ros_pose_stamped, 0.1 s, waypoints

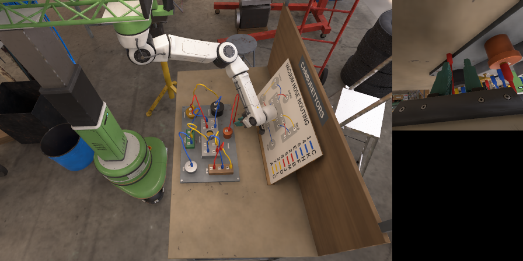R 770 -42 62, -49 37 -79, -64 -77 4, 26. Base. Camera 593 -786 1125, -5 55 -84, 100 0 -7
pose: {position: {x: 0.7700, y: -0.0423, z: 0.0618}, orientation: {x: -0.887, y: 0.330, z: 0.311, w: 0.093}}
gripper: {position: 0.0260}
base: {forward: 0.0000, left: 0.0000, turn_left: 0.000}

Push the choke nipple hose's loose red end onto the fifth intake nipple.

pose: {position: {x: 0.7700, y: -0.0263, z: 0.0578}, orientation: {x: -0.889, y: 0.330, z: 0.305, w: 0.087}}
base: {forward: 0.0000, left: 0.0005, turn_left: 0.000}
